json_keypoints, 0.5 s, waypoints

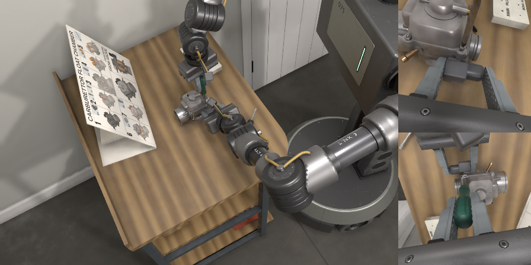R 537 -100 977, 0 0 -100, 93 36 0, 18. L 523 -86 834, 20 -79 -58, -97 -24 0, 50. Base. Camera 623 654 1989, -3 -50 -86, -96 26 -12
{"right": {"points": [536.6, -100.6, 1097.1, 519.1, -107.0, 977.1, 554.3, -93.3, 977.1]}, "left": {"points": [499.7, 9.1, 902.8, 489.1, -94.5, 833.6, 557.3, -77.6, 833.6]}, "base": [0.0, 0.0, 0.000]}

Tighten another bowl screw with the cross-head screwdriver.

{"right": {"points": [537.1, -101.4, 1099.8, 523.9, -106.1, 979.8, 550.2, -95.9, 979.8]}, "left": {"points": [499.7, 9.0, 902.7, 493.8, -93.5, 833.5, 552.9, -78.9, 833.6]}}
